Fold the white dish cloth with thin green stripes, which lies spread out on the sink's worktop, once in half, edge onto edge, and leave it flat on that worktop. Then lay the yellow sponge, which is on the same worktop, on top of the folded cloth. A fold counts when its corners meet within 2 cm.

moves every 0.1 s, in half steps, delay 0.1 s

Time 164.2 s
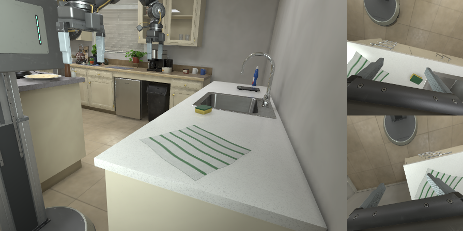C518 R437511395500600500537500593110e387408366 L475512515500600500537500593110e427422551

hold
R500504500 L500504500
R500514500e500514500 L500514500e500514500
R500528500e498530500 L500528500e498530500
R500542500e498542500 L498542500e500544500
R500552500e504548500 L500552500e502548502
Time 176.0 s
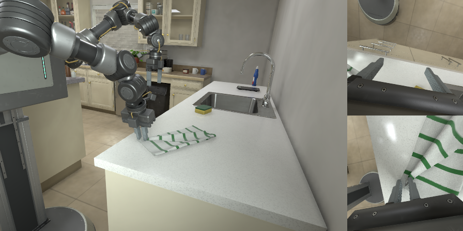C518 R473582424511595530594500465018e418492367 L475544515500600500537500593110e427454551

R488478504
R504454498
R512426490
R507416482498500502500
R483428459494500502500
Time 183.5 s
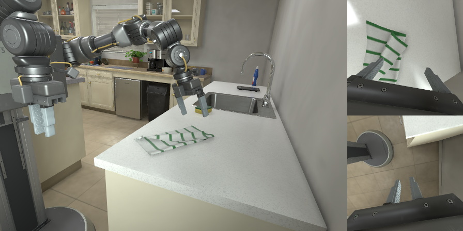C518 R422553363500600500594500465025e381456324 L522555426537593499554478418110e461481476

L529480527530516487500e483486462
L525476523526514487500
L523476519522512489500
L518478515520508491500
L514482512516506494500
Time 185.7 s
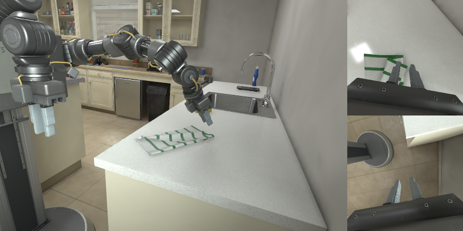C518 R422553363500600500594500465025e381456324 L536566432549584525540504408024e456497452

L506548498
L504542498
L502536500
L500530500
L500520500
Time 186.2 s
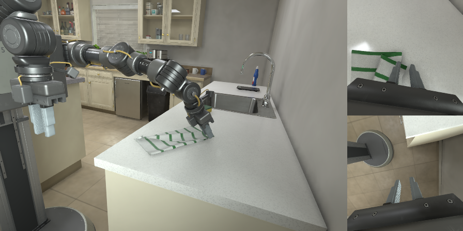C518 R422553363500600500594500465025e381456324 L538578431548583527541505409024e453511446

L500510500
hold
hold
hold
hold
L498500504500500500492e504498506
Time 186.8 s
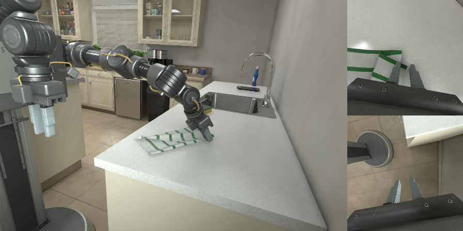C518 R422553363500600500594500465025e381456324 L538581430548583526541505409024e453513445

L496502506500500500485e506492514
L496502508e512488516
L496500508500500500487e513484518
L496500510e513486520
L496500508
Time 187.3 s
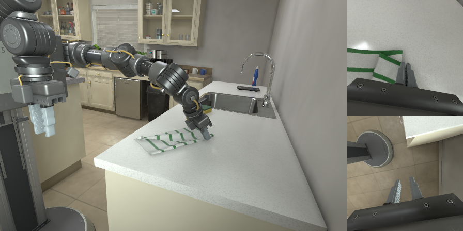C518 R422553363500600500594500465025e381456324 L537581432549583526541505409001e455511449

hold
hold
hold
L498476508494500502500
L495452518490500504500
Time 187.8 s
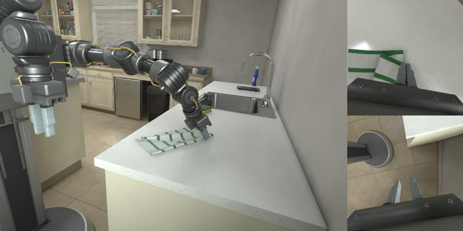C518 R422553363500600500594500465025e381456324 L537581433548583526541505409001e456509451

L487432532488500508500
L475430541486500516500
L467432547487498522500
L464446551489498524500
L467464545491500522500
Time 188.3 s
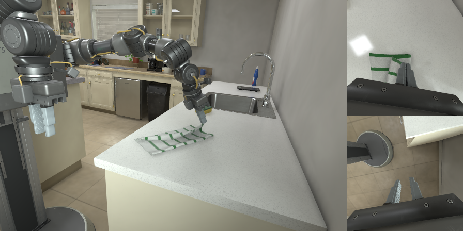C518 R422553363500600500594500465025e381456324 L533566441539590518541500409001e462491470

L473476535493500518500
L485488518
L494496508498500504500
L498500500
hold
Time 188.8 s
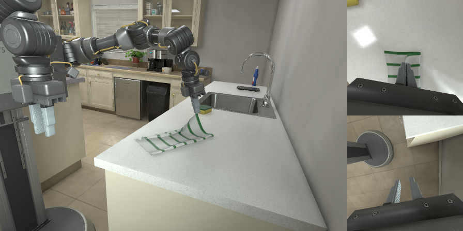C518 R422553363500600500594500465025e381456324 L527560449528595512541500409001e463485480

hold
hold
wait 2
L497508520500498504500
L493518542498498506500
L492530558496500508500
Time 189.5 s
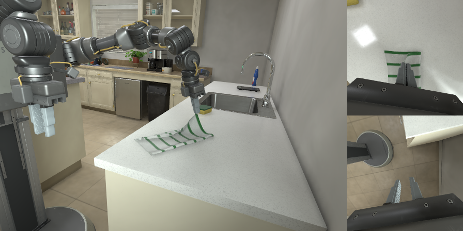C518 R422553363500600500594500465025e381456324 L527561450527596513541500409001e464485481

L494538560494500508500
L496550550496500508500
L499556536496500508500
L503554522
L506546516
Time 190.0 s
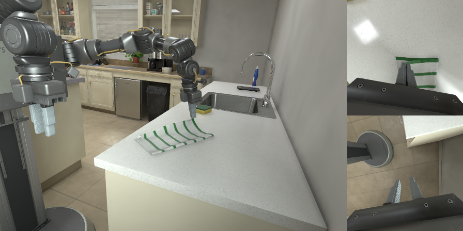C518 R422553363500600500594500465025e381456324 L525572463520598509541500409001e467491495

L506540512500500502500
L504534510500500502512
L502520504
L500508502
hold
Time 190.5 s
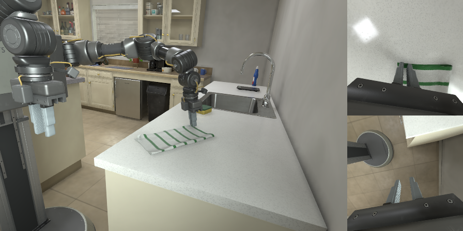C518 R422553363500600500594500465025e381456324 L527582466518598509541501409013e468497496

L498498502500500500504
L494500510
L491500518498500500503
L489502524
L491498522500500500500
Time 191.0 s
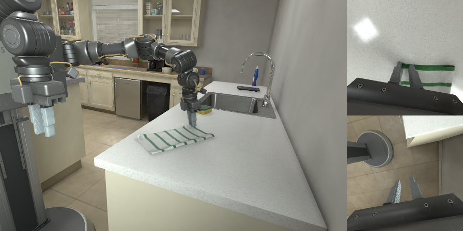C518 R422553363500600500594500465025e381456324 L526582468518598508541500409020e468497499

L496476510
L502450494500500500504
L506438486e493460480
L504446486
L502468492
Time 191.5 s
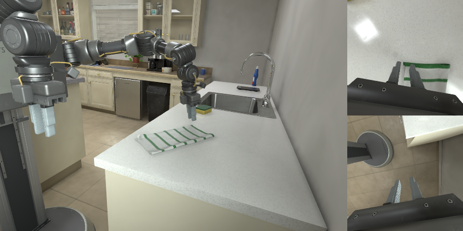C518 R422553363500600500594500465025e381456324 L525574469518598508541500409024e467492501

hold
hold
hold
L482490487
L459478469500498500500e492472502
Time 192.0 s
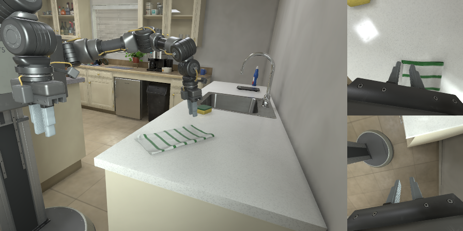C518 R423553363500600500594500465025e381456324 L526570468518598508541500409024e466489500

L439472454500494500500e488458494
L428476446498486502500e486454484
L424482442494466506500e487462476
L424490442492450508500e489474474
L424498442490442508500e493484472
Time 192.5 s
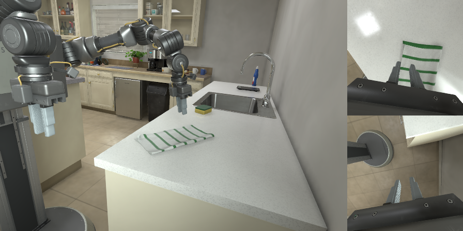C518 R422553363500600500594500465025e381456324 L510564457516598508552499415024e463480497

L424502442490440508500e493488474
L424502444490440508500e493486476
L422502442488438508500e495490478
L424502442488438508500e500502484
L426508442490442508500e499504482
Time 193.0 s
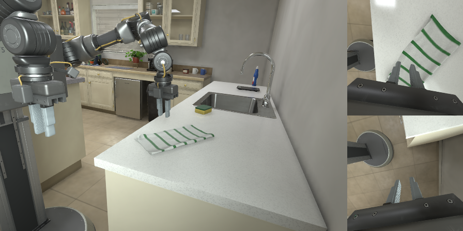C518 R422553363500600500594500465025e381456324 L490564441506600505589497454024e462476491

L428518444492456506500e497502474
L432524446494472504500e499508470
L445526458e503516472
L461524471498496502500e503516476
L480516485
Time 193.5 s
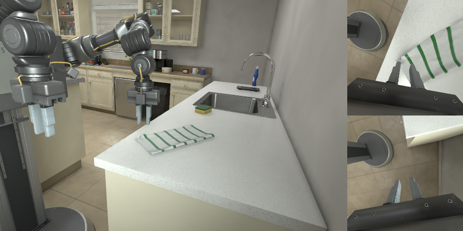C518 R422553363500600500594500465025e381456324 L473569428501600500599499486024e461478484

hold
L500498500500500500500
hold
L502500500500498500491
L508504502500494500500
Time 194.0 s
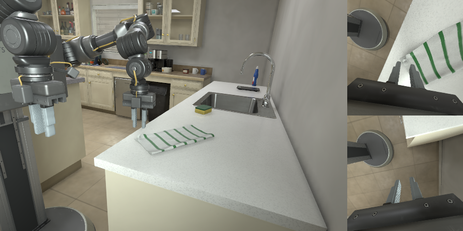C518 R422553363500600500594500465025e381456324 L470571426500600500599500487024e462479482

L514510506500486502500
L522514507500478504500
L528516507500472504500
L526518507500472504500
L520520505500474504500
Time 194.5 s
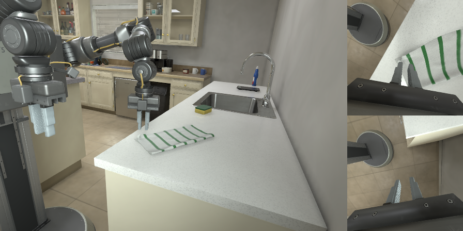C518 R422553363500600500594500465025e381456324 L474574427498600500600502502015e463482483

L514530504500484502500
L508536502
L504534502
L500524500500500500508
L496514500
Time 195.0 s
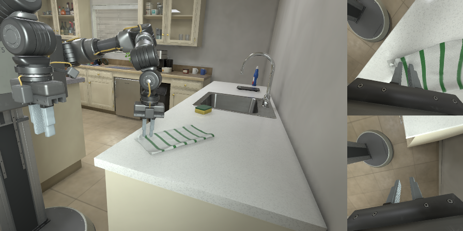C518 R422553363500600500594500465025e381456324 L478581428496600500599504514015e465489483

L492504498500500500517
L490498498
L490500498500500500508
L490500500
L490500500500500500508
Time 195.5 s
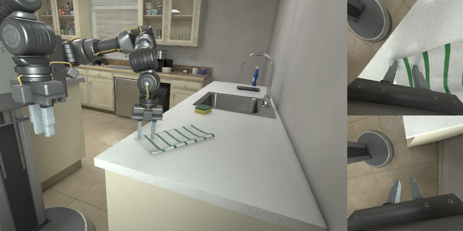C518 R422553363500600500594500465025e381456324 L476583427496600500599504514040e465490483

L490498498
L490500498500500500509
L490500498
L490496498
L492472498e494476502
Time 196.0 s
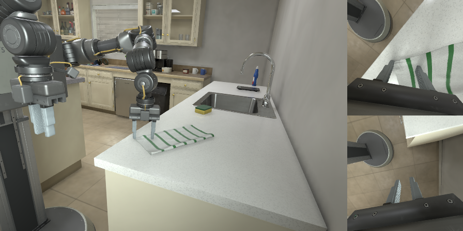C518 R422553363500600500594500465025e381456324 L473583427496600500599504514057e465490483

L496448500e490460506
L500440500e488458508
L498448500
L500468500
hold
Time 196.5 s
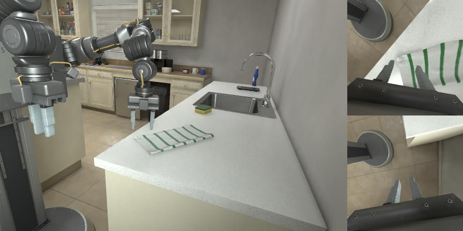C518 R422553363500600500594500465025e381456324 L472572427496600500599504514057e463482484

L500500500
hold
L502498504
L513492520
L529482539
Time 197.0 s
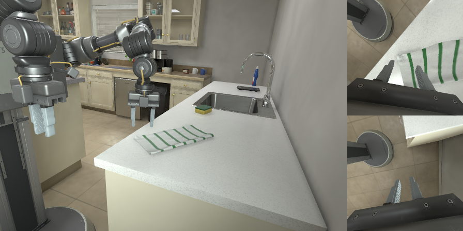C518 R422553363500600500594500465025e381456324 L473570427496600500599504514057e463481484

L544476561
L556474576500502500504
L563478586506512498500e493478546
L563484586512522494506e491474526
L563488586516526494500
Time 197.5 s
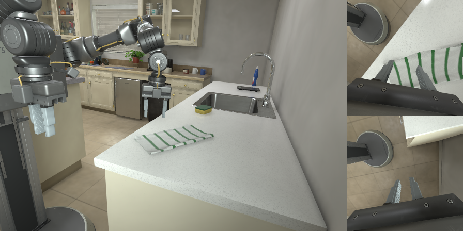C518 R422553363500600500594500465025e381457324 L485565443496600501599504511061e462477496

L565494588518530493504
L567498590518530491500
L567498592518530491505
L567496592520530491500e496492508
L567496590520532491504e496492506
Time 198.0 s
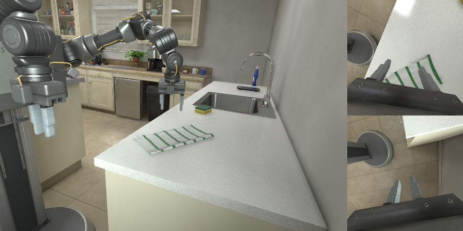C518 R422553363500600500594500465025e381456324 L502563467505599516599498485074e461474501

L567496586518532493500e498496508
L567496586518530493504e500504514
L569496588518530491500e505514524
L569496588518532491505e507522532
L569496588518532491500e507526536
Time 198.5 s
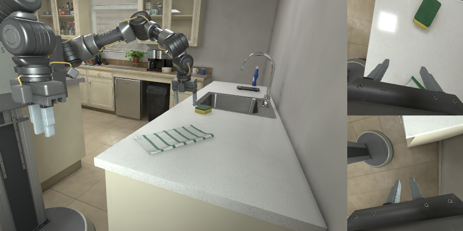C518 R422553363500600500594500465025e381456324 L519562490517594528590497457082e461475504

L567498588518530491503e507528536
L567502586516526492500e509538538
L567508584514522494500e511548536
L562518580508514496500e513554526
L558524574e514560510
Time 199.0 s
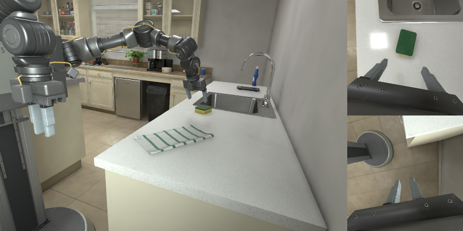C518 R422553363500600500594500465025e381456324 L537562513530588536577500436090e463484513

L546522559e514556498
L531518541
L517510520
hold
L500498498
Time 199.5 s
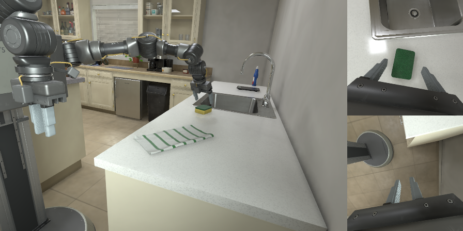C518 R423553363500600500594500465025e381456324 L547567527531588536575500434090e466495513

hold
L500502500
L504516506500496500500
L506532512500494500496
L506544510e506542494
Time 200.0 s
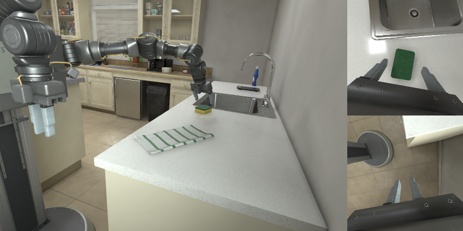C518 R422553363500600500594500465025e381456324 L548568528531588536576500435090e467497512

L504546506500498500494
L500542504
L500532500500500500480
L500518500
L500508498
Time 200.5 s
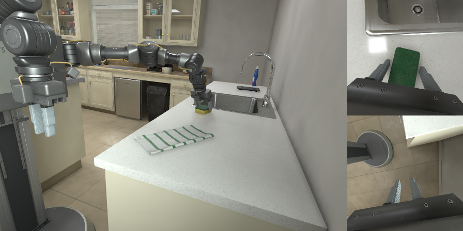C518 R422553363500600500594500465025e381456324 L548579529530588537577500436070e468506510

hold
hold
L500500500500500500490
hold
L500502500
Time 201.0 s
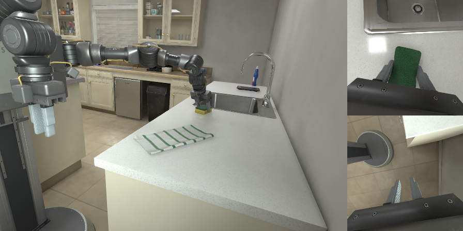C518 R422553363500600500594500465025e381456324 L548580529530588537577500436056e468506510

hold
hold
hold
L494480488
L487458472
L479438453
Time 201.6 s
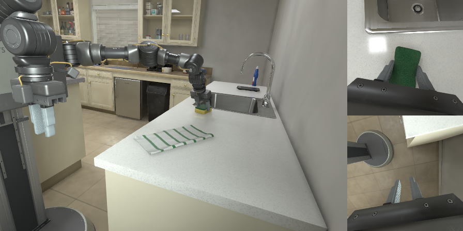C518 R423553363500600500594500465025e381456324 L548578528530588537577500436055e468505511

L470434437
L464448421
L459472411
L457490405
L457498403e499478462
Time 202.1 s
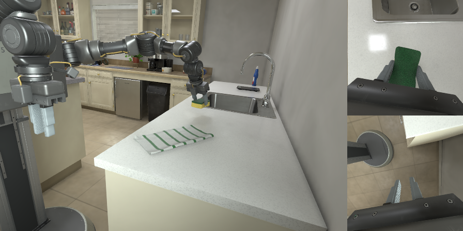C518 R422553363500600500594500465025e381456324 L539565508531588537577500436055e466493511

L457502401e498474448
L457500403e496470440
L455500401e492468434
L455502403e490470428
L457502405e488476426
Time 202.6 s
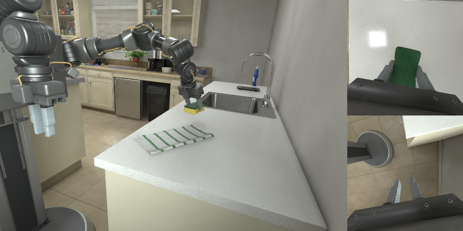C518 R422553363500600500594500465025e381456324 L528566482531588537577500436055e465486497

L457500403e486480422
L455500401e484486420
L455502403e482494423
L457504403e482504423
L457508403e473500415
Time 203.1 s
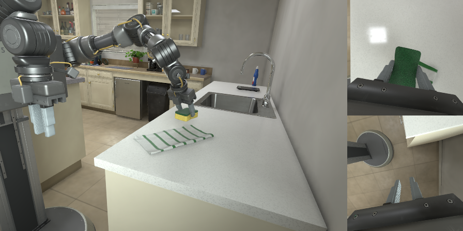C518 R422553363500600500594500465025e381456324 L516566457531588537577500436055e461482477

L459514407e473508417
L461520415e476518425
L468522431
L481516455
L489510476
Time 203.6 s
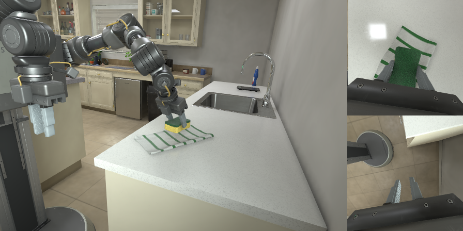C518 R422553363500600500594500465025e381456324 L507570435531588537577500436055e455485457

hold
hold
hold
L500516500
L500534500
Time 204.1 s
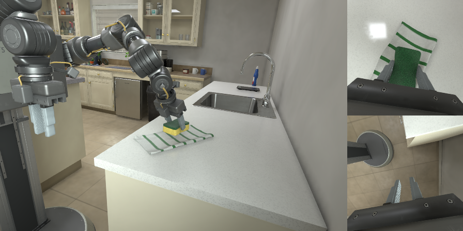C518 R422553363500600500594500465025e381456324 L506571433531588537577500436055e454486454

L500544500
L500538500500500500511
L500522500
L500504500500500500527
hold
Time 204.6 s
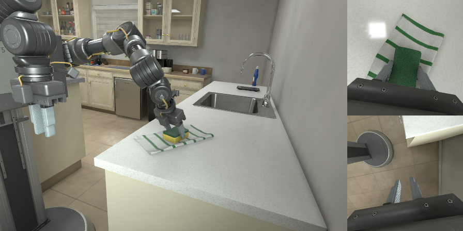C518 R422553363500600500594500465025e381456324 L506580433531588537577500436066e455492454

L500496502
hold
hold
hold
L500478500
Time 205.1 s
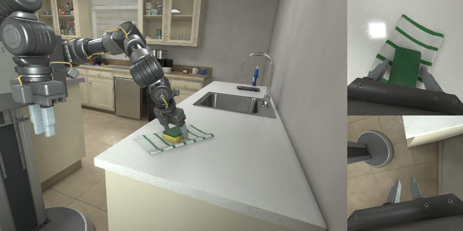C518 R422553363500600500594500465025e381456324 L506579433530588537577500436082e456492454

L500454500
L494432502
L488418504498500502513e480428513
L476414511492500506500e483414533
L464416515486500512523e488412556
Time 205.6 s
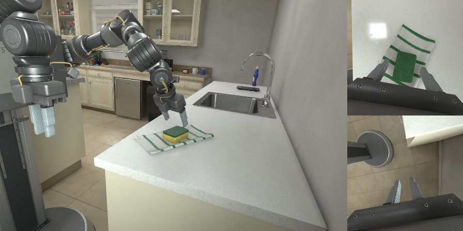C518 R423553363500600500594500465025e381456324 L505564434530588536577500436082e453482456

L459426517482500515500e492422568
L461434517484500514509e488432562
L466448515488500510500e487450548
L476462509492500508500
L488482502
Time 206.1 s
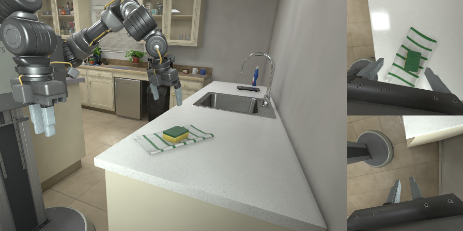C518 R422553363500600500594500465025e381456324 L495547438521595524577500436109e450463470

L496494500498500502500
hold
hold
hold
hold
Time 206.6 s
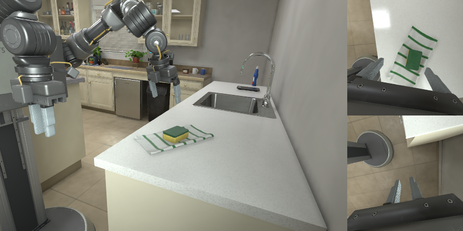C518 R422553363500600500594500465025e381456324 L494545438519596523577500436109e450461473

hold
hold
hold
hold
hold
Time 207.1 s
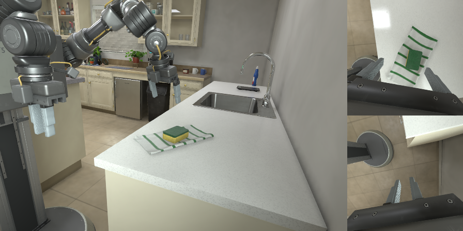C518 R422553363500600500594500465025e381456324 L494545438519596523577500436109e450461473

hold
hold
hold
hold
hold
